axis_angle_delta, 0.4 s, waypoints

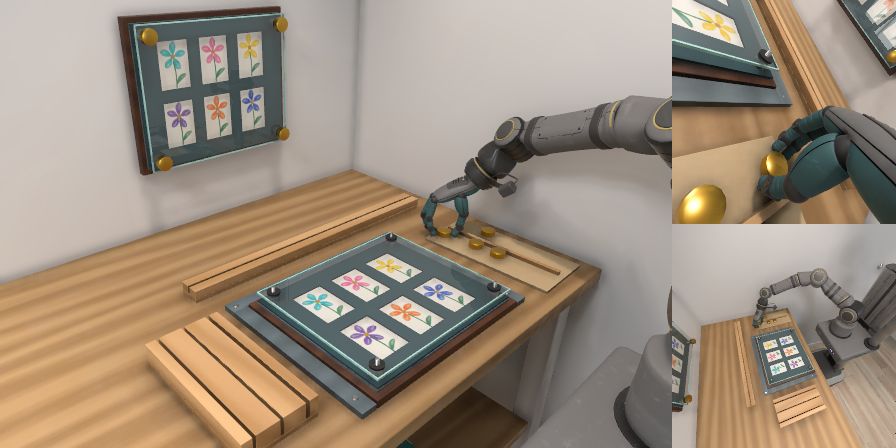R 554 -225 19, 0 0 -100, 83 56 0, 28, tips 13 19 105, 20 59 106, 5 60 106. Base. Camera 12 585 511, 64 -62 -45, -68 -73 2

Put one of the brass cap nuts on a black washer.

position: 0.0 0.0 -0.1; rotation: -0.52 0.84 0.18 0.2; gripper: 0.6; thumb: 0.0 0.4 0.0; index: 0.0 -0.8 -0.1; middle: 0.0 -0.7 0.0
base: 0.0 0.0 0.0
